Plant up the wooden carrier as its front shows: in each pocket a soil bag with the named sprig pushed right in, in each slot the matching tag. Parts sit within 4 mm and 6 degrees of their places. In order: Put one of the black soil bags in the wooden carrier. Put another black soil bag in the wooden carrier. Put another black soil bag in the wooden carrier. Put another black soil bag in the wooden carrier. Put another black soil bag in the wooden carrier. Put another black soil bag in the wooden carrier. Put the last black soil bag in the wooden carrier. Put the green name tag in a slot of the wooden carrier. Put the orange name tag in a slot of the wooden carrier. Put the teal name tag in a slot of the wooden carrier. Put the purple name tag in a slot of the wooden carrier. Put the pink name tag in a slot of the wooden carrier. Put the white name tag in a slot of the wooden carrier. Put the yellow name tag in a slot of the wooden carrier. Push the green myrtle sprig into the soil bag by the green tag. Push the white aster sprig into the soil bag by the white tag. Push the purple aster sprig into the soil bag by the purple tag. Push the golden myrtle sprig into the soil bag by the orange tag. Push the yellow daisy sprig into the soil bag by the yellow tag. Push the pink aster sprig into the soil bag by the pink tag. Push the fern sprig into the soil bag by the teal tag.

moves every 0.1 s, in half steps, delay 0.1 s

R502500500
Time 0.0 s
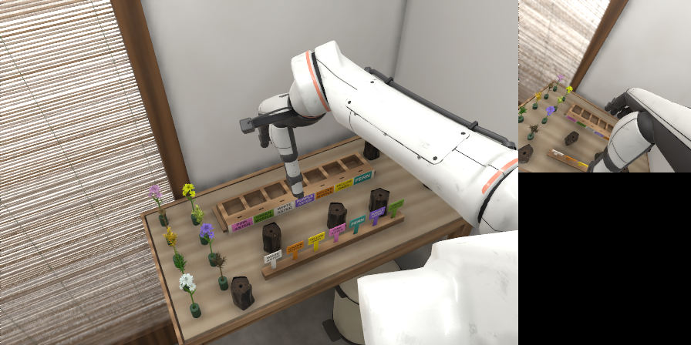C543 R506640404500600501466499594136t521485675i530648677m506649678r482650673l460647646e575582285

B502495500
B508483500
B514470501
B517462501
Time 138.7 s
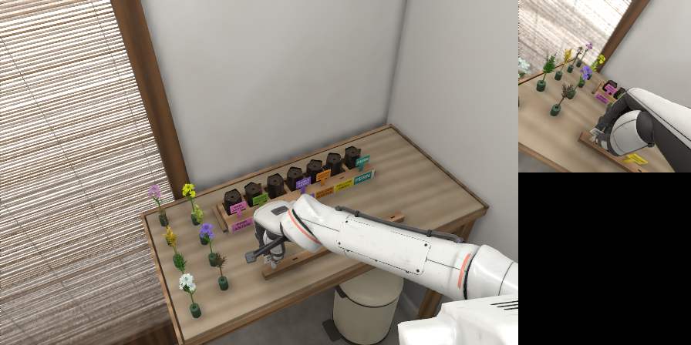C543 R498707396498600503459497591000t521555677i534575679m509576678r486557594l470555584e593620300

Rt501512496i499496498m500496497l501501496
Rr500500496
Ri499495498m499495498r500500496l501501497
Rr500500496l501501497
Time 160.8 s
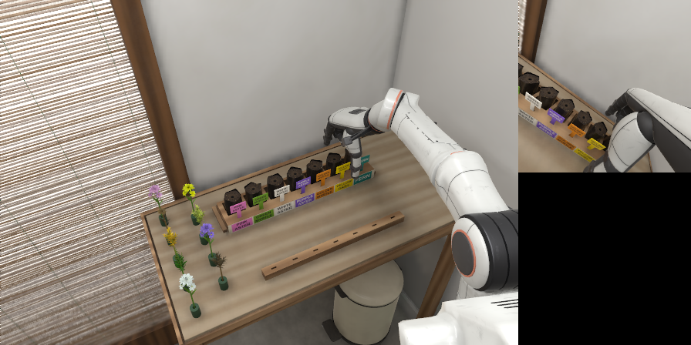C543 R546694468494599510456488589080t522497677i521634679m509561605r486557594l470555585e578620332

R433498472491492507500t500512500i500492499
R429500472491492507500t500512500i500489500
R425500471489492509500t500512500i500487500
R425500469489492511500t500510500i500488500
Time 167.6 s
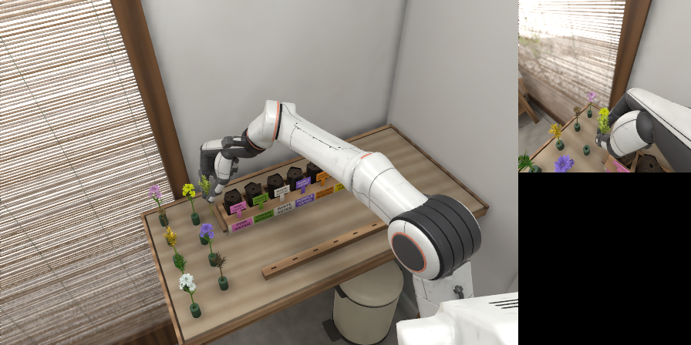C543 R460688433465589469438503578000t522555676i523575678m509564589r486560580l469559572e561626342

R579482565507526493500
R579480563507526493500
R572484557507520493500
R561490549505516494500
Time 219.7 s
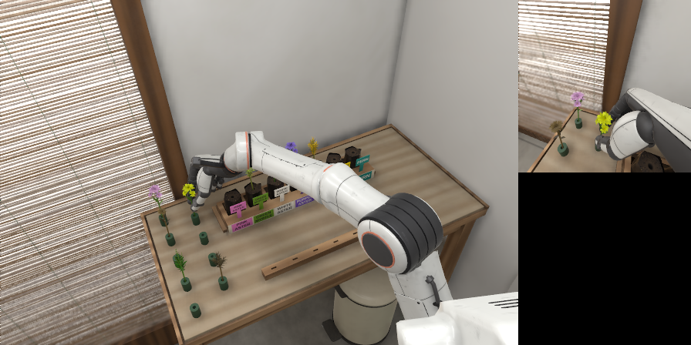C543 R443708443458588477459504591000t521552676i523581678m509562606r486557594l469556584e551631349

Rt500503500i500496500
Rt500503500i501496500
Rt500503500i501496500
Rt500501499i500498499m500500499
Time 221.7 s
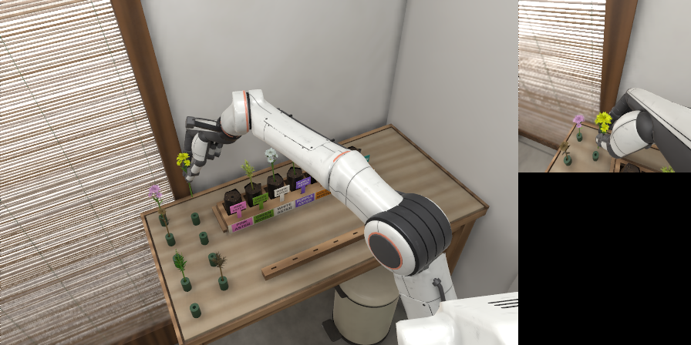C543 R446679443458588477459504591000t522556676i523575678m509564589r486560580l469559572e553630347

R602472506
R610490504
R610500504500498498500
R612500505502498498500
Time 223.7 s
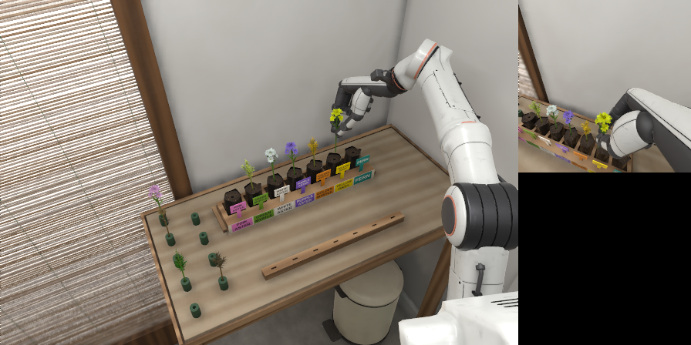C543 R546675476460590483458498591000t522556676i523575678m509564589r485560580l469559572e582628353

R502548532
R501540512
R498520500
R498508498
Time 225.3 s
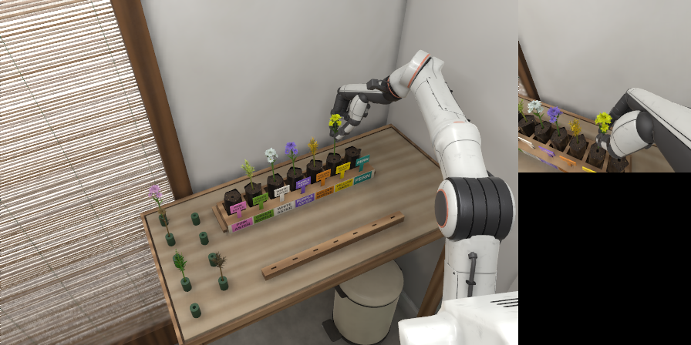C543 R546685482460590484459498591000t522556676i523575678m509564589r485560580l469559572e583632360

R502510498
R502510498
R500510498
R500510498
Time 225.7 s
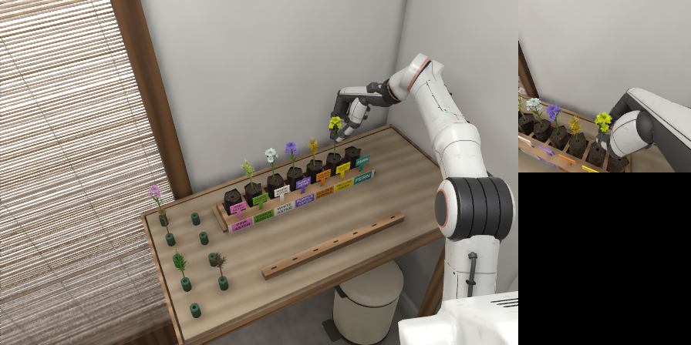C543 R546688482460590484459498591000t522556676i523575678m509564589r485560580l469559572e583632361

R500510498
R500508498
R500508498
R500510496
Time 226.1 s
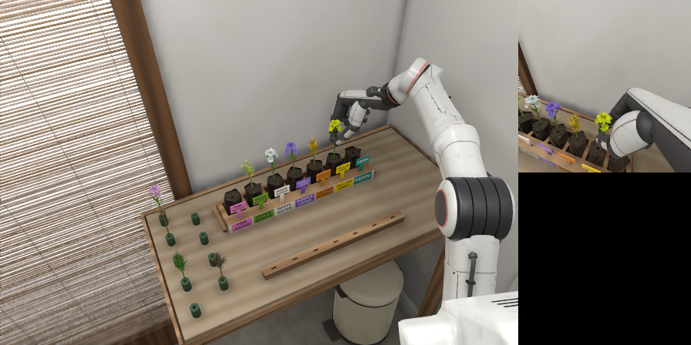C543 R546690482460590484459498591000t522556676i523575678m509564589r485560580l469559572e583633361

R500510496
R500508498
R500508498
R500510498
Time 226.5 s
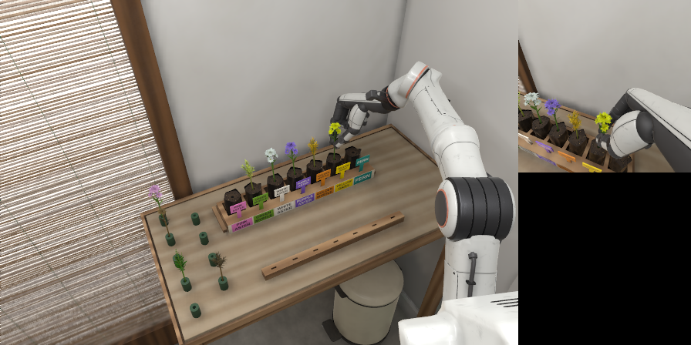C543 R546692482460590484459498591000t522556676i523575678m509564589r485560580l469559572e583632361

R500510498
R500510498
R500510498
R500510498
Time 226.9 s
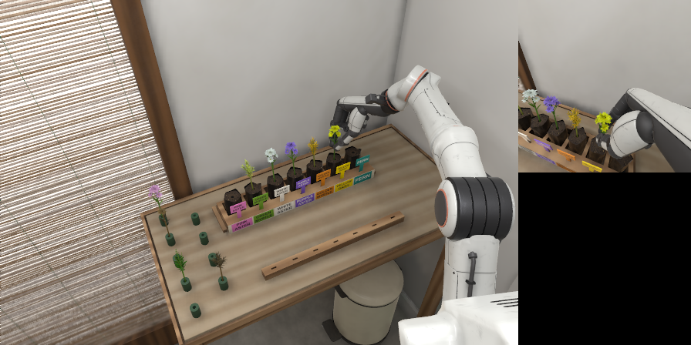C543 R546695482460590484459498591000t522556676i523575678m509564589r485560580l469559572e583633361

R500510498
R500508498
hold
R500498498
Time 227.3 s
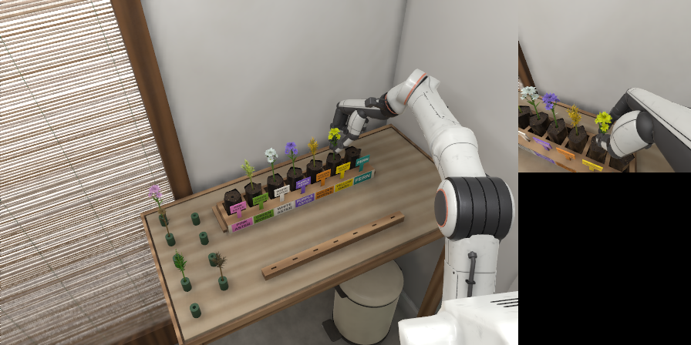C543 R546697482460590484459498591000t522556676i523575678m509564589r485560580l469559572e583633361

hold
hold
Rt502506498r500501499
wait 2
Rt501505499i501495498
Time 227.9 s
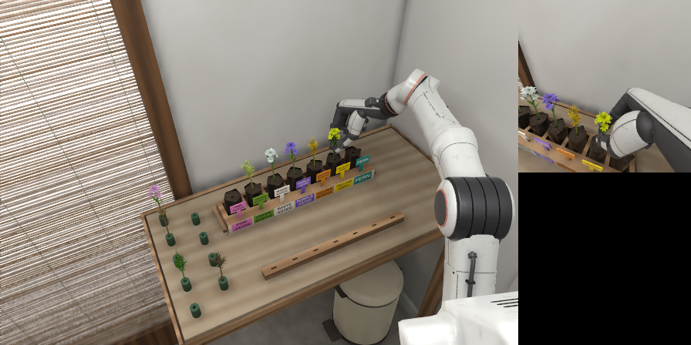C543 R546697482460590484459498591000t522555676i523575678m509564589r486561579l469559572e583633361

Rt500502499i500498499
Rt500499500i500501500
Ri500501500
Rt500499500i500502500
Rt500498500i499503500
Rt500497500
Rt500498500i499503500m500499502r500499501l500499501
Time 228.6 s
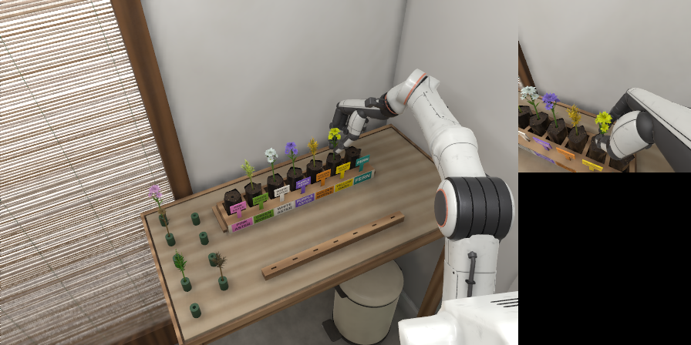C543 R546697482460590484459498591000t522553676i523578678m510564590r486561579l469559572e583633361

R502496498i500504500m500497505r500498506l501498505
R514480504m500496507r500498505l500498504
R527458509t500499501m499499509r500498509l501498507
R535434512i499501501l500499505
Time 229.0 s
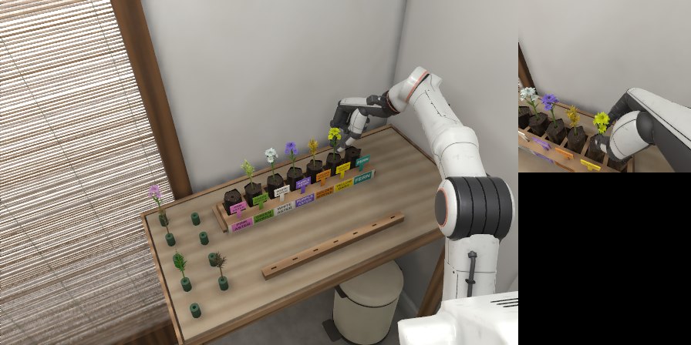C543 R548695483460590484459498591000t522551676i523582678m510561596r486558585l469557577e583633361

R533420512m500501506r500499506l500500504
R521406506m500500503l501500502
R506396501m500500503r500500503l501500502
R496392496m500500502l501500502
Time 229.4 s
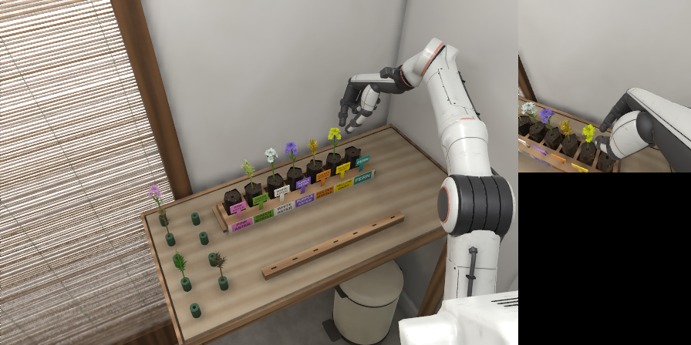C543 R554677485460590484459498591000t522550677i522582679m509561603r486557592l469556582e586635364

R487396488t500499500i500501500l500500502
R467412474t500498500i500503500l501499501
R444432457
R428460443498500500500
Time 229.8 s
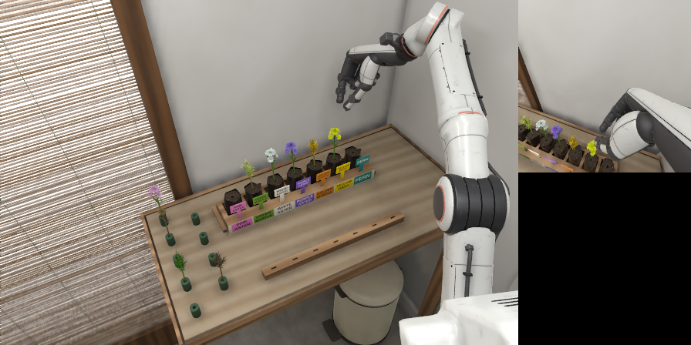C543 R549656482460590484459498591003t522549677i522584678m509562605r486557594l470556584e585637367

R419484436t500499500
R415498436498500502500
R415500434
R417500436
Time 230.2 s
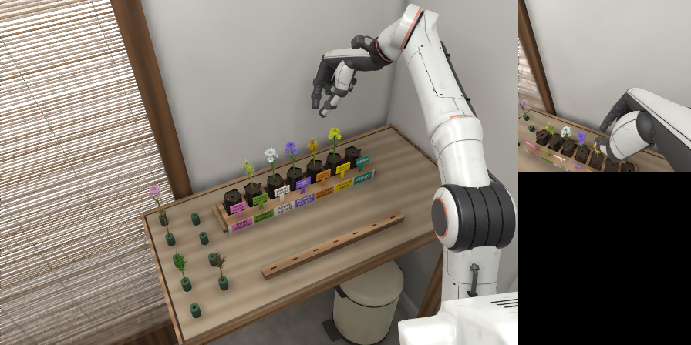C543 R531653469459590483459499591004t522548677i522585679m509562605r486557594l470555584e579628353

R412498438498498500500
R412498444
R409498449498500500500
R406498455
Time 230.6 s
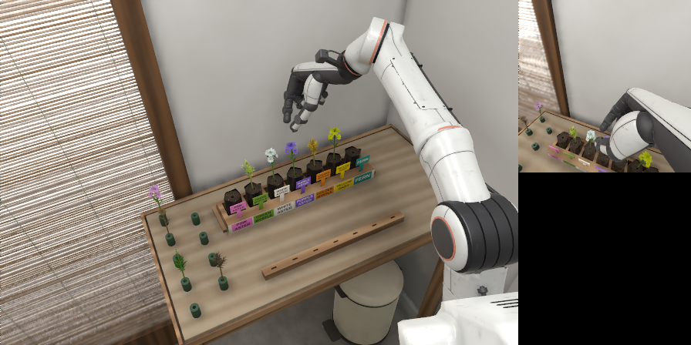C543 R511654456460590482459500591004t522548677i522585679m509562605r486557594l470555584e575623342

R404498461498500502500
R403498467
R398498472
R398498478498500502500
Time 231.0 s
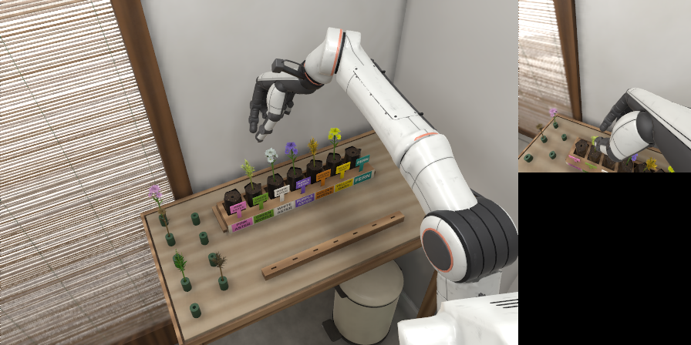C543 R490653448460589481459501591004t522548677i522585679m509562605r486557594l470555584e570623338

R397498484
R398498490
R396498496500500502500
R395498500
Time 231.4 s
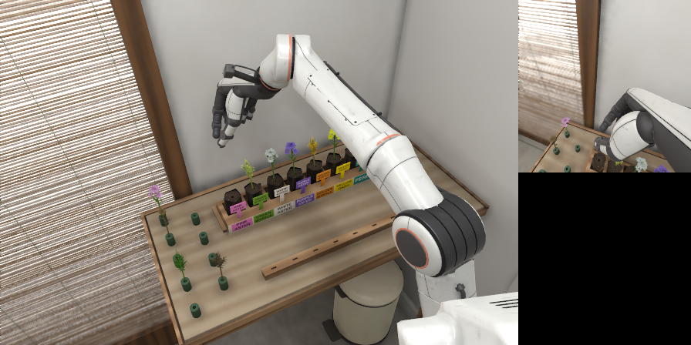C543 R467653446460589479459502591004t522548677i522585679m509562605r486557594l470555584e562626343

R397498502
R405498501500500504500
R413498502
R421512503
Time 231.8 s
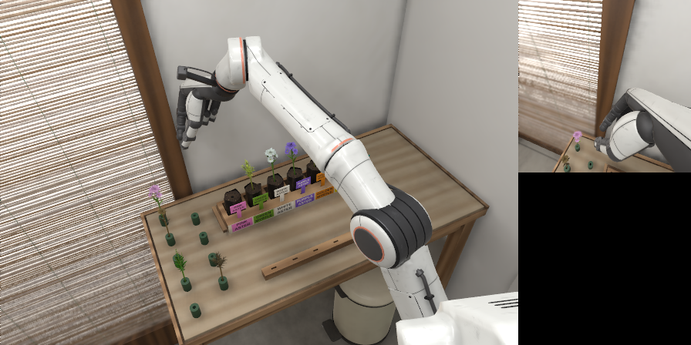C543 R445654446459589478459503591004t522548677i522585679m509562605r486557594l470555584e549634354

R427542504498500502500
R443572504
R468592502
R490598501500502504500
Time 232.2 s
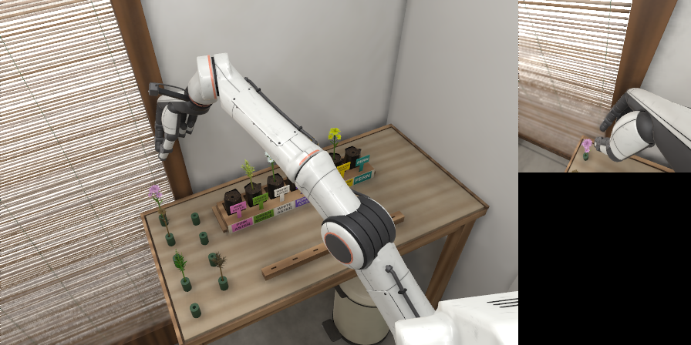C543 R430665447460589477458505591004t522548677i522585679m509562605r486557594l470555584e538644360

R500602500
R504600500
R506590499
R504572496
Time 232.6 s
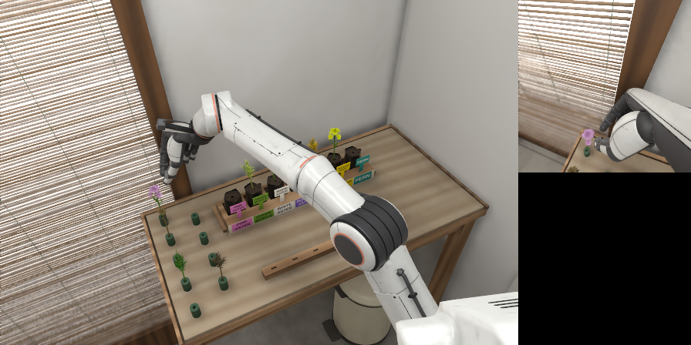C543 R429687447459588477459505591004t522548677i522585679m509562605r486557594l470555584e541640356

R500552496
R496532496
hold
hold
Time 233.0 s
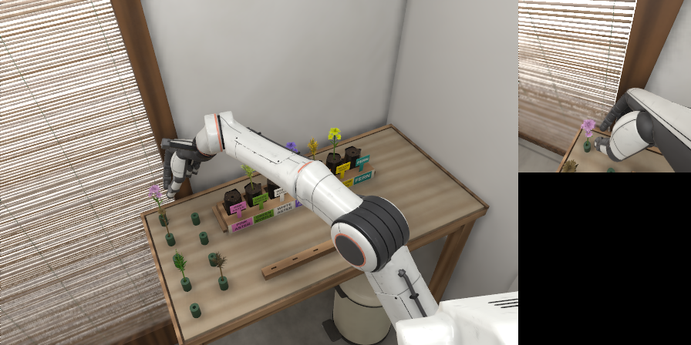C543 R428698447458588477459504591004t522548677i522585679m509562605r486557594l470555584e542639355

hold
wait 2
R506498501
hold
hold
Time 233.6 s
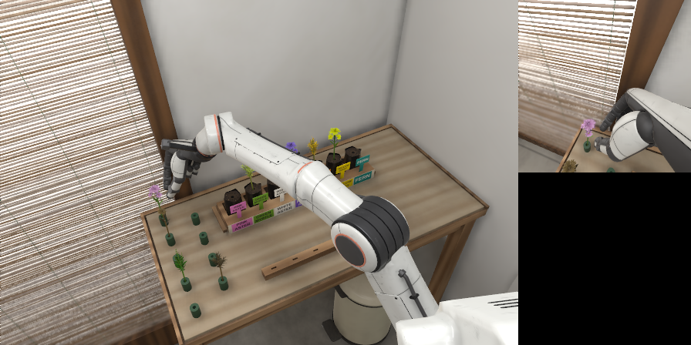C543 R428697447458588477459504591004t522548677i522585679m509562605r486557594l470555584e542639355

hold
R491512493
R479526486
R470538480
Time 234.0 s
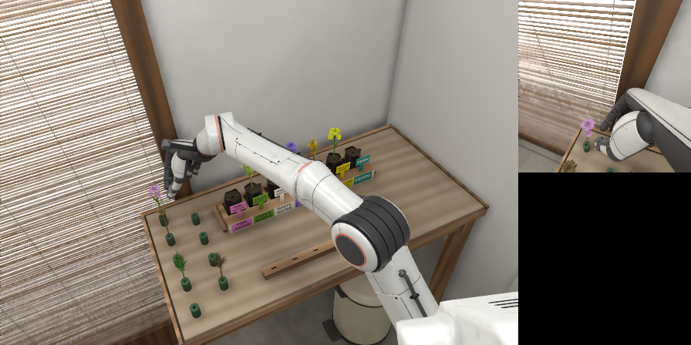C543 R428698447458588477459504591004t522548677i522585679m509562605r486557594l470555584e542639355

R472536483500500502500
R476530485
R483522490
R493510493
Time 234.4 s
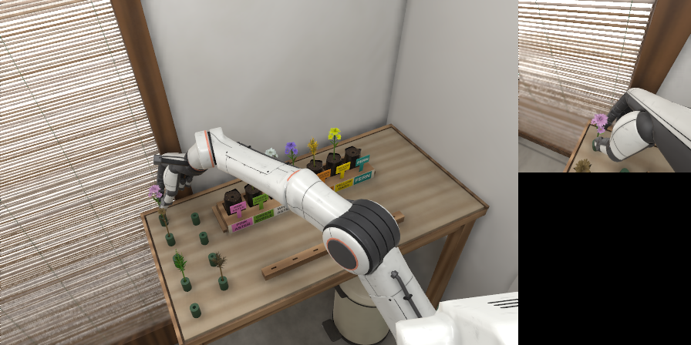C543 R421707443458588477459504591004t522548677i522585679m509562605r486557594l470555584e538641355

hold
hold
Rt500504500i500496500
Rt500506500i501494500
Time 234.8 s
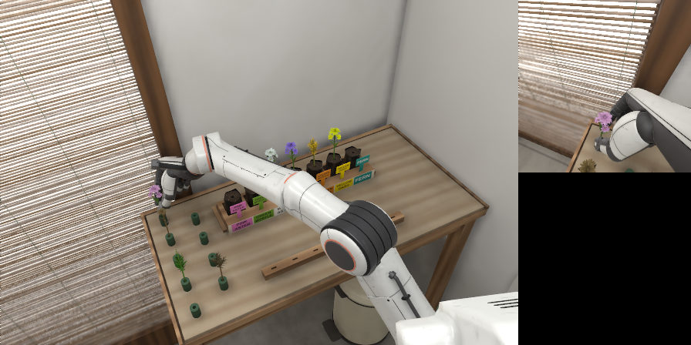C543 R420708442458588477459504591004t522548677i522585679m509562605r486557594l470555584e537642355

Rt500506500i501493500
Rt500505500i501493500
Rt499505500i500494500
Rt499505499
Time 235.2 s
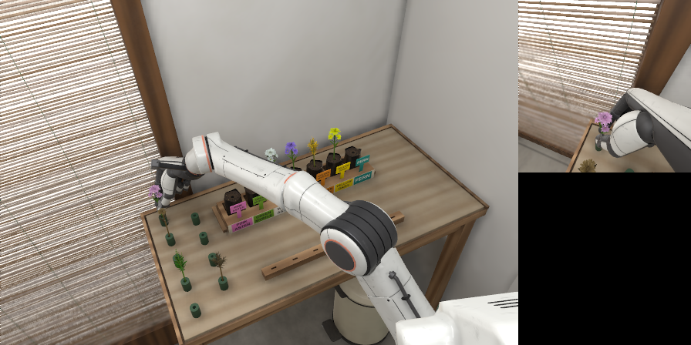C543 R420708442458588477459504591000t522554677i523578679m509562605r486557594l470555584e537642355

Rt500504498i501495498r500500499
Rt500509496i501493497m500500496r500501496l500501497
Rt501512496i501493497m500499495r500500496l501500496
Rt501512497i501495498m500500495r500500496l501501496
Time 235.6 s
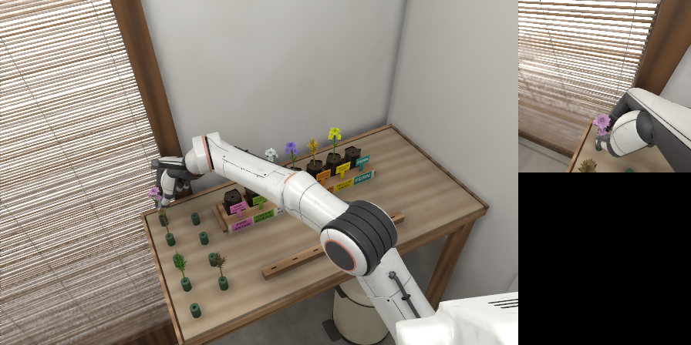C543 R420708442458588477459504591000t521553677i524572678m509562604r486557592l470556583e537642355

Ri501496498m500500495r500500496l501501496
Rm500500496r500500496
Rm500500496r500501496l500501497
R502492500t502512496m500500496r500501496l500501497
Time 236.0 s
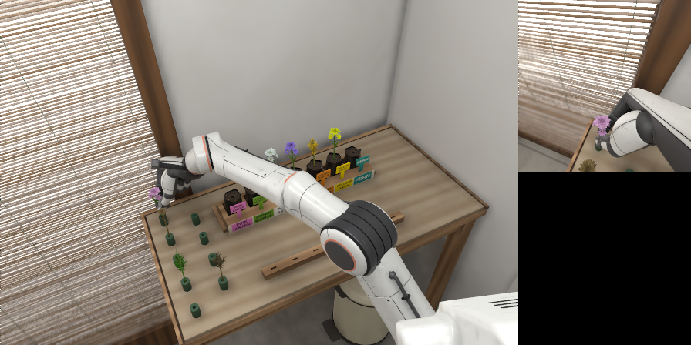C543 R420708443458588477459504591000t521553677i524572678m509561597r486557587l470557578e537642355

R504472500m500500496r499501496l500501497
R506450501m500501496r499501496l500501497
R516434502502506500500
R526436503500514500500i500497498m500502498r500502498l500501498
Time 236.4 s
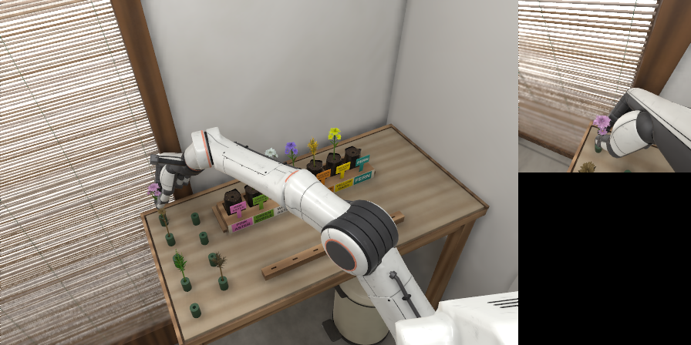C543 R420703443458588477459504591000t522553677i524572678m509562592r486558582l470558574e538641355

R536454502498524498500
R542474501498532498500
R543486497500536498500m500501499r499502499
R543488497500536496500
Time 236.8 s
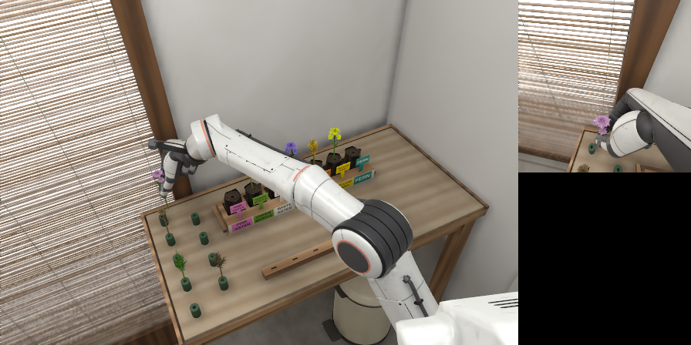C543 R427693444454588484475505597000t522553677i524572678m509564590r486560580l469559572e542636350

R540490499498536496500
R538490498498536496500
R536492498500536496500
R536490498500538496500
